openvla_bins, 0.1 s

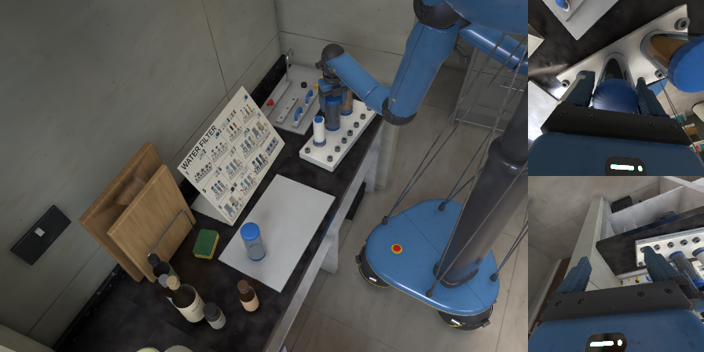R 591 -383 1459, -10 45 89, -61 68 -41, 94. L 261 -270 1520, 14 60 78, 95 -30 7, 71. Base. Camera 1988, -13 -60 -79

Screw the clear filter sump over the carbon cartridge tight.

128 128 128 128 128 128 255 128 128 128 128 128 128 142 128 128 128
